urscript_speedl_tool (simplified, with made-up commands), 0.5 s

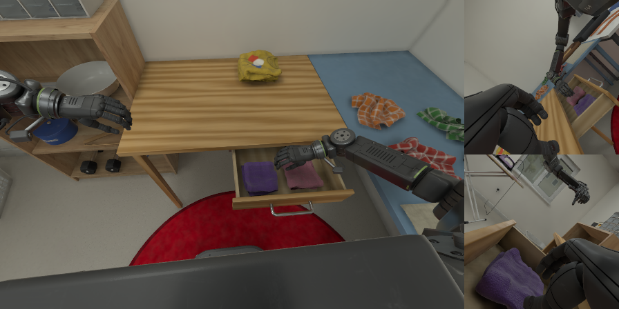R 184 569 308, -43 90 -4, -90 -43 -6, 33, tips 13 16 105, 17 62 105, 3 62 105, -10 62 102, -23 64 92. L -283 349 302, 42 90 13, -90 43 -4, 31, tips 13 -18 104, 18 -61 105, 3 -61 105, -11 -61 102, -23 -63 91. Base. Head -6 57. Camera 1331, 0 84 54, 100 0 0

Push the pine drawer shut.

right: speedl(in_tool([0.012, 0.008, -0.043, 0.01, -0.13, 0.28]), a=5)
right: rq_move(150)
right: set_thumb([0.000, 0.000, 0.000])
right: set_index([0.000, 0.000, 0.000])
right: set_middle([0.000, 0.000, 0.000])
right: set_ring([0.000, 0.000, 0.000])
right: set_little([0.000, 0.000, 0.000])
left: speedl(in_tool([0.000, -0.001, 0.000, 0.00, 0.00, 0.00]), a=5)
left: rq_move(159)
left: set_thumb([0.000, 0.000, 0.000])
left: set_index([0.000, 0.000, 0.000])
left: set_middle([0.000, 0.000, 0.000])
left: set_ring([0.000, 0.000, 0.000])
left: set_little([0.000, 0.000, 0.000])
set_base([0.000, 0.000, 0.000])
set_head([0.00, 0.00])
